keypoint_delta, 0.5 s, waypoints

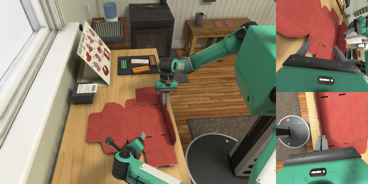R 140 760 684, -2 92 -39, -99 -7 -12, 3. L -19 751 443, 19 58 80, 73 -62 28, 85. Base. Camera 836, -1 70 71, 100 1 0

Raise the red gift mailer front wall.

R479467533518479465527483467 L471519451479440521518477527 B500500500
